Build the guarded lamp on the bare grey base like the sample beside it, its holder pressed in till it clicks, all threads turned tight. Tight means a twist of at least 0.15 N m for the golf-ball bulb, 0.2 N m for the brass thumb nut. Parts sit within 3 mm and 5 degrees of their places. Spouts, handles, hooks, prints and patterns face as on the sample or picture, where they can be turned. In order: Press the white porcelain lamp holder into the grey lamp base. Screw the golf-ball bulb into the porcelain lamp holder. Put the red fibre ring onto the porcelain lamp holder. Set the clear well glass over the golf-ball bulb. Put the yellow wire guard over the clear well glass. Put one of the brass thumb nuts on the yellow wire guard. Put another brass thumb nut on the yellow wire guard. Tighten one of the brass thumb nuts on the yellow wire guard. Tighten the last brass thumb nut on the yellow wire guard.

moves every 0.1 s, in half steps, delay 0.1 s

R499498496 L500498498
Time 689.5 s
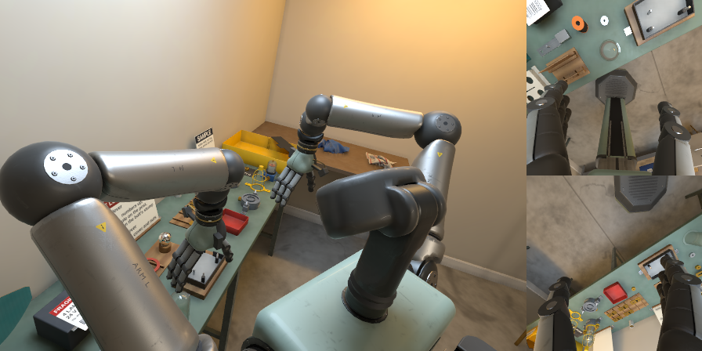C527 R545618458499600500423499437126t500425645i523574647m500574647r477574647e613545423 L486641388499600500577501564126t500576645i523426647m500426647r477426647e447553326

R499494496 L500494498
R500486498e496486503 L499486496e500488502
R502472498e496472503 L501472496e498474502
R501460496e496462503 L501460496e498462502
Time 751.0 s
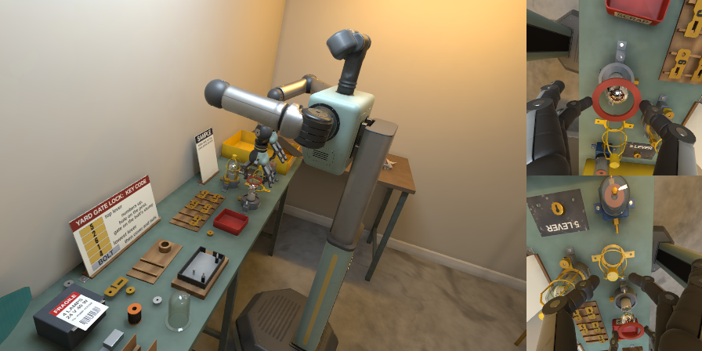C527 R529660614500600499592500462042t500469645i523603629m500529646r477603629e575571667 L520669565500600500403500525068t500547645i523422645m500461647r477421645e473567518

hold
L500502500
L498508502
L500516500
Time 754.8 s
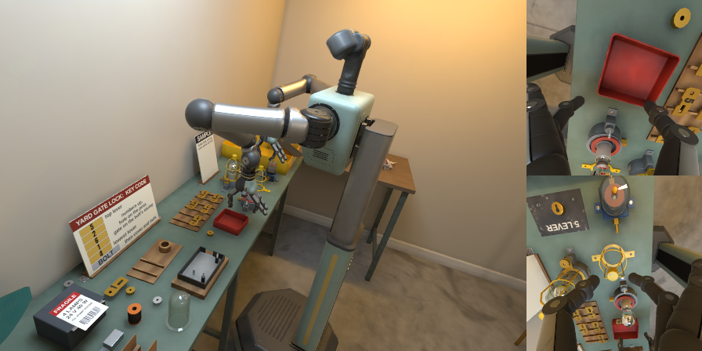C527 R529660614500600499592500462042t500469645i523603629m500529646r477603629e576571667 L508685525500600501401500515088t500554645i523399631m500448647r477400632e465576481

L472500391500492500500e543518335
L472498391498494500500e559510340
L474498391498494500500e577506343
L472498391500492500500
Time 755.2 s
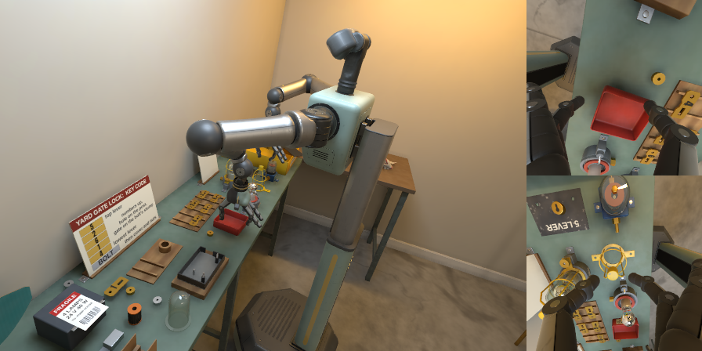C527 R529660614500600499592500462042t500469645i523603629m500529646r477603629e575571667 L502685501500600500400500510088t500554645i523399631m500448647r477398629e474580445

L472496391500492500500
L472494393500492500500
L472490393498492500500
L472484395498492500500
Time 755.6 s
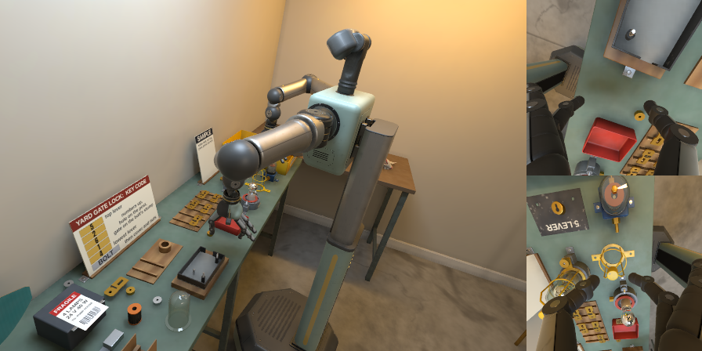C527 R529660614500600500592500462042t500469645i523603629m500529646r477603629e575571667 L496684477501600501400501504088t500554645i523399631m500448647r477398629e499578414

L472482395500492502500
L474482395500492502500
L474482395500494500500e592500468
L472482395498494500500e576506479
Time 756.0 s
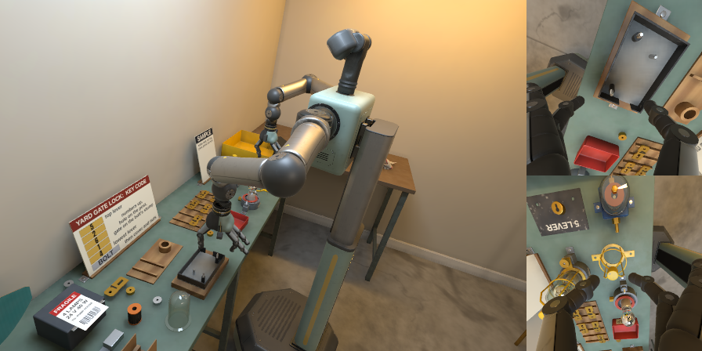C527 R529660614500600500592500462042t500469645i523603629m500529646r477603629e575571667 L489680454500600501400500498088t500554645i523399631m500448647r477398629e524576400

L473482397498492500500
L475482397500492500500
L475480397500492500500e531478493
L472480395498492502500
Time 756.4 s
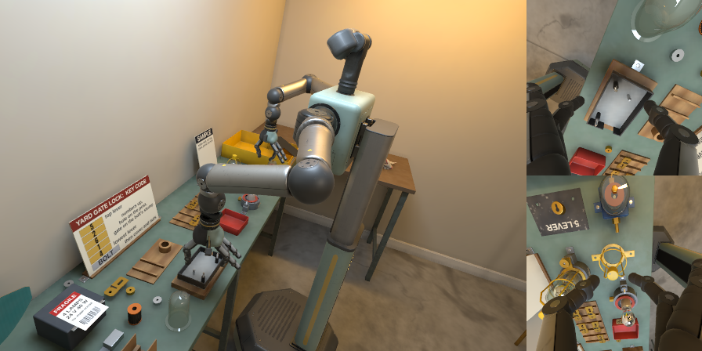C527 R529660614500600500592500462042t500469645i523603629m500529646r477603629e575571666 L483677431501600501400501492088t500554645i523399631m500448647r477398629e539576397

L473480397498494502500
L473480397498494500500
L477484411498492500500e496496499
L482486426498492500500e490494502
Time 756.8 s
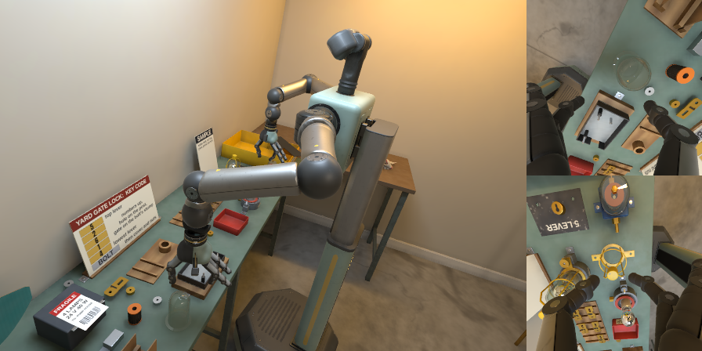C527 R529660614500600500592500462042t500469645i523603629m500529646r477603629e575571667 L477673408500600501401501487088t500554645i523399631m500448647r477398629e543572396

L487490445498494500500e484482503
L492492465
L499494484
L501496496500498502500
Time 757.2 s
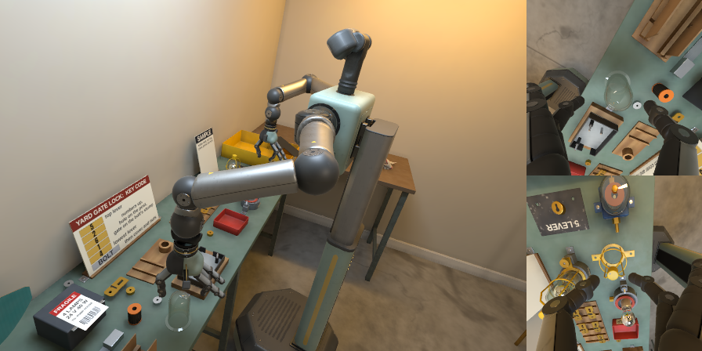C527 R529660614500600500592500462042t500469645i523603629m500529646r477603629e575571667 L474671397501600501401501484088t500554645i523399631m500448647r477398629e540570396

hold
hold
hold
hold
L505498505
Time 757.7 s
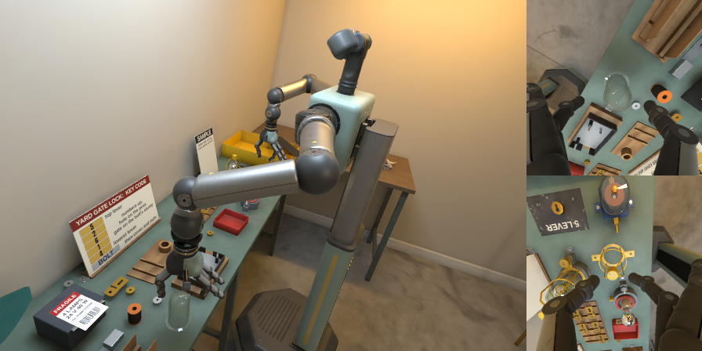C527 R529660614500600500592500462042t500469645i523603629m500529646r477603629e575571667 L474671397500600501401500483088t500554645i523399631m500448647r477398629e541570396

hold
hold
hold
L497500507t500497500i500498498m500503500
L494504513t500495500m500504500
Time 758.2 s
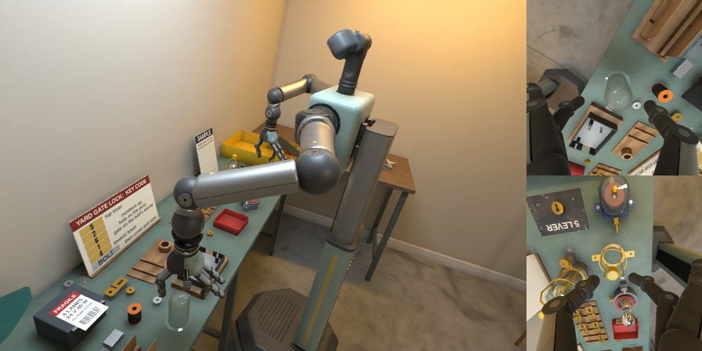C527 R529660614500600500592500462042t500469645i523603629m500529646r477603629e575571667 L474671398500600501402500483088t500554645i523399631m500448647r477398629e541570396

L492506515498502500500m500504500
L492506515t500501500i500498498m500501500
L498514511t500497500i500499499m500506500r500502502
L503522504t500501500i500498498m500501500r500500499
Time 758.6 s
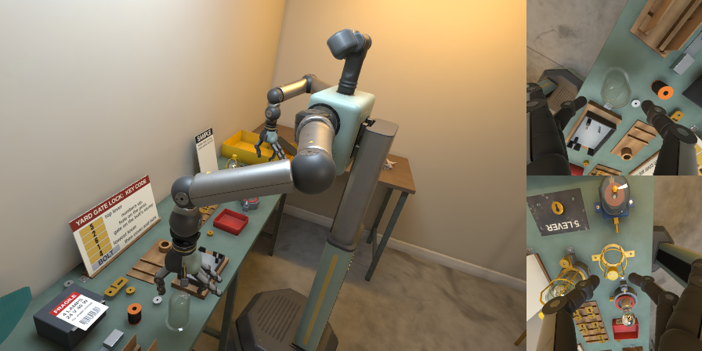C527 R529660614500600500592500462042t500469645i523603629m500529646r477603629e575571667 L472673401500600500401500484081t500550645i523399631m500451647r477398629e538570397

L504532499500500500500t500498500m500501500r500500499
L502538500t500497500i500498498m500505500r500501500
L502536500t500498500i500496496m500499500r500499499
L504528499m500499500r500500501
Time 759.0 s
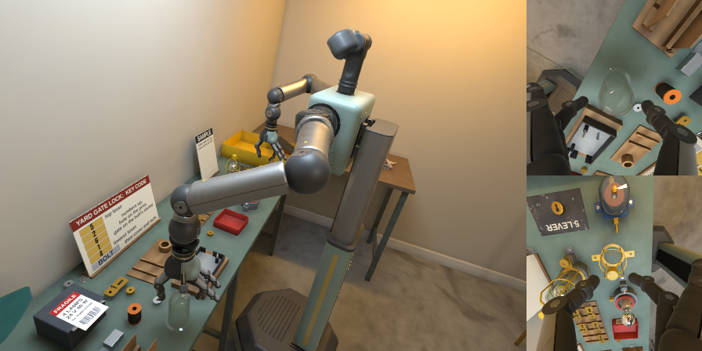C527 R529660614500600500592500462042t500469645i523603629m500529646r477603629e575571667 L472680401500600500401500484078t500550645i523400632m500454647r477399629e535571397

L504518501i500496496r500499500
L504508501
hold
hold
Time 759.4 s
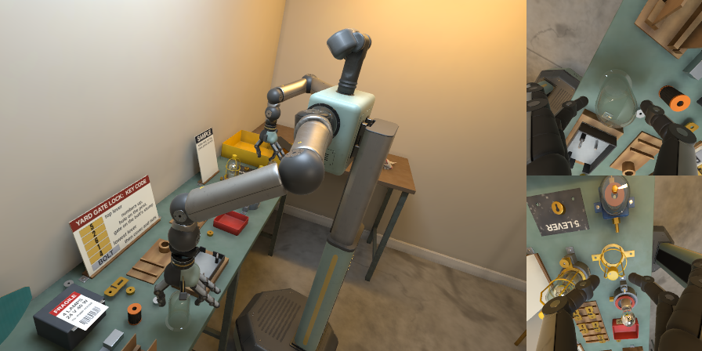C527 R529660614500600500592500462042t500469645i523603629m500529646r477603629e575571667 L472685401500600500401500484078t500549645i523400632m500454647r477397629e533571398

L502498500t500498500i500497497m500501500
Lt500495500m500505500r500499499
Lt500492500m500508500
L502498502t500489500m500511500
Lm500512500
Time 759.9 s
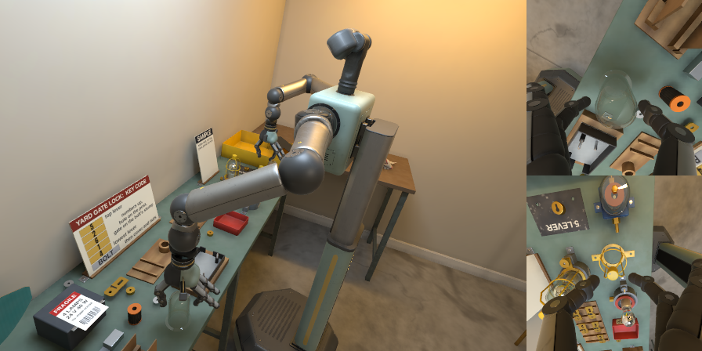C527 R529660614500600500592500462042t500469645i523603629m500529646r477603629e575571667 L472685401500600500401500483067t500544645i523401632m500459647r477398630e533571398

Lt500491500m500505500
Lt500501500m500505500
Lt500498499i500497497m500505499r500499499
Lt500493498i500499499m500513497r500501501
Lt500486497i500502502m500519495r500505504
Li500505504m500520495r500507506
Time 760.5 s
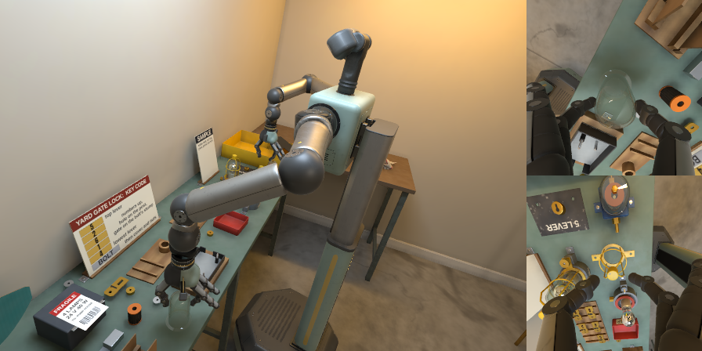C527 R529660614500600500592500462042t500469645i523603629m500529646r477603629e575571667 L472685401500600500401500483053t500538645i523402633m500467646r477400631e533571398

L502490502t500485498i500506504m500521495r500507506e504508499
L502478502i500506504r500506505
L505460503i500505504r500506504
L506444509i500507504
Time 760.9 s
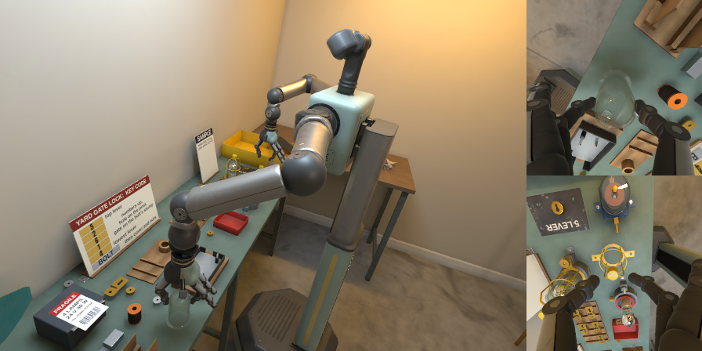C527 R529660614500600500592500462042t500469645i523603629m500529646r477603629e575571667 L472682401500600500401500483052t500537645i523409638m500467646r477408638e534572397

L506434534500496500500
L506434562500490500500r500504502
L508454586500486500500i500505502r500505503e494488503
L509480602502482500500i500505503r500505503
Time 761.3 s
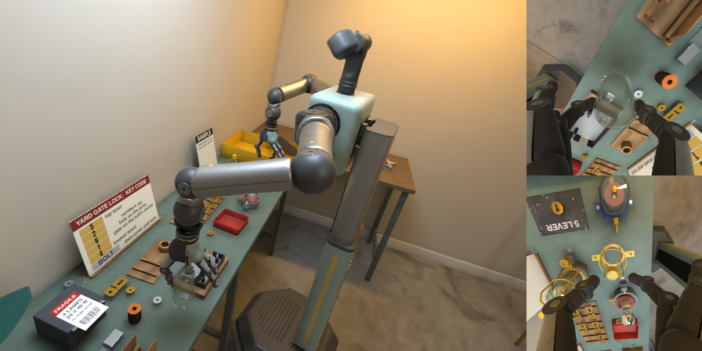C527 R529660614500600500592500462042t500469645i523603629m500529646r477603629e575571667 L472669410500600500402500479052t500537645i523416642m500467646r477413641e539570397

L510496608502480498500i500505503r500505503
L510498608500478500500e459494509
L512498606500478500500
L514498607502480500500
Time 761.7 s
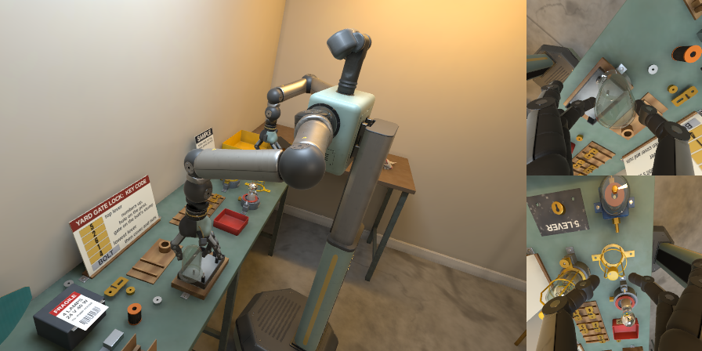C527 R529660614500600500592500462042t500469645i523603629m500529646r477603629e575571667 L474668433500600500407500464052t500537645i523421645m500467646r477418644e533568398

L512498609502480500500
L512498608502478500500
L510498608500478500500
L512496608500480498500
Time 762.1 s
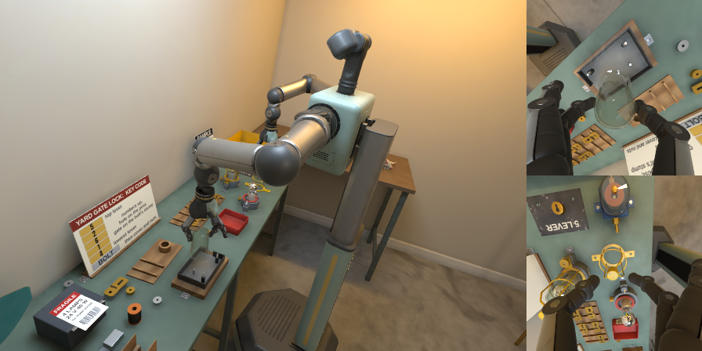C527 R529660614500600500592500462042t500469645i523603629m500529646r477603629e575571666 L476668456500600500414500450052t500537645i523421645m500467646r477418644e520571402

L512496608500480498500
L513496605502478500500
L519494604502478500500
L527488603500480500500e415516573
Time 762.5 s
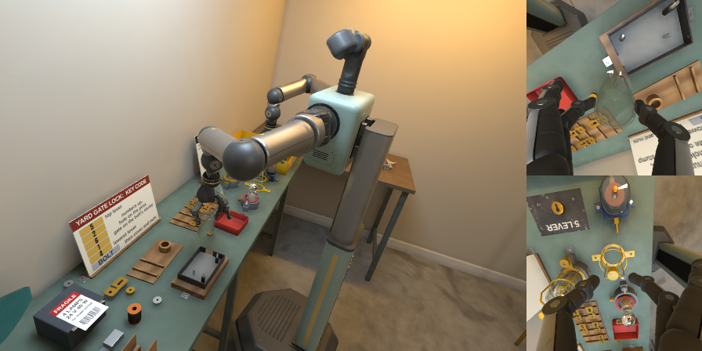C527 R529660614500600500592500462042t500469645i523603629m500529646r477603629e575571666 L478668480500600501423501437052t500537645i523421645m500467646r477418644e502576412

L535480602500480500500e416502583
L541474599500478500500e421488588
L546472594500478500500e425472598
Re500498500 L550468591500480500500e431456609
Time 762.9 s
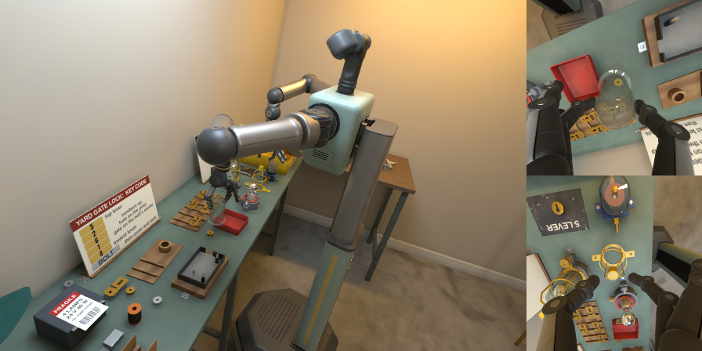C527 R529660614500600500592500462042t500469645i523603629m500529646r477603629e575571666 L486664502500600500433501425052t500537645i523421645m500467646r477418644e484577429

L551468589500480498500e440440615
L552468591502478498500e452430626
L550468591500478500500e465426630
L550468591500478500500e482428635
